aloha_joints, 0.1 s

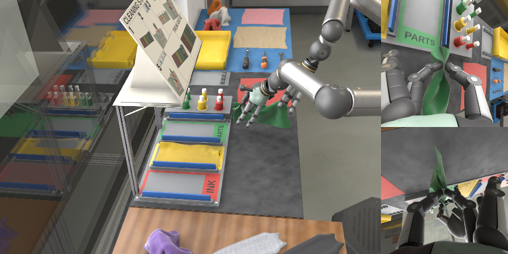R joints 124 8 -105 110 -60 -4 98, 526 95 163, 47 25 -85, -17 97 20, 0, tips 0 -11 145, 23 89 140, 0 6 148, -23 78 145. L joints 109 41 -107 105 -48 -16 -98, 685 116 135, 64 -28 -72, 17 -86 48, 2, tips 0 9 144, 23 -89 139, 0 -11 146, -23 -89 139. Torso joints 604. Base. Camera 339 1569 1097, 30 -76 -58, -94 -33 -7
[1.895, 0.718, -1.867, 1.837, -0.835, -0.284, -1.709, 0.01, 0.000, 0.009, 0.144, 0.023, -0.089, 0.139, 0.000, -0.011, 0.146, -0.023, -0.089, 0.139, 2.159, 0.146, -1.834, 1.927, -1.054, -0.063, 1.703, 0.00, 0.000, -0.011, 0.145, 0.023, 0.089, 0.140, 0.000, 0.006, 0.148, -0.023, 0.078, 0.145, 0.604, 0.000, 0.000, 0.000]

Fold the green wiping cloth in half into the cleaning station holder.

[1.898, 0.720, -1.865, 1.835, -0.839, -0.278, -1.710, 0.00, 0.000, 0.007, 0.143, 0.023, -0.089, 0.139, 0.000, -0.008, 0.144, -0.023, -0.089, 0.139, 2.170, 0.172, -1.817, 1.936, -1.057, -0.047, 1.699, 0.00, 0.000, -0.002, 0.142, 0.023, 0.089, 0.140, 0.000, -0.009, 0.141, -0.023, 0.078, 0.145, 0.604, 0.000, 0.000, 0.000]
